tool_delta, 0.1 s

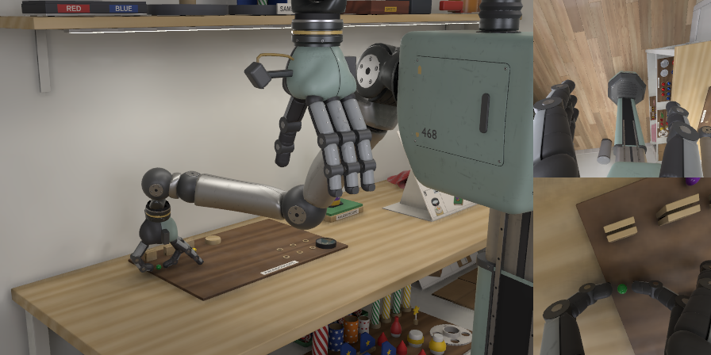R -269 626 1502, -6 99 16, 87 -2 49, 24, tips 0 -22 128, 23 102 129, 0 20 130, -23 102 129. L 59 185 767, 0 100 0, -50 0 87, 126, tips 0 76 145, 23 -74 147, 0 -74 147, -23 -74 147. Base. Camera 634, 0 25 97, 100 0 0

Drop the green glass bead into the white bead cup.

R498500502500500500501t500500500i500500500m500500500r500500500 L500500500 B500500500
